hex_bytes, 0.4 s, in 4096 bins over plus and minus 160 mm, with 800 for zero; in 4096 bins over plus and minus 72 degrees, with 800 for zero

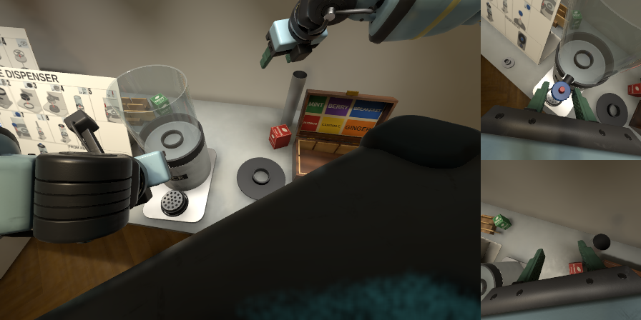R 95 263 486, -22 81 54, 93 1 37, 65. L -188 326 194, -22 78 58, 93 0 36, 45. Base. Camera 543, 0 83 55, 100 0 0

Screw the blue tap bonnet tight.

80080080080080080068D80B8147F894C804662B50800800800
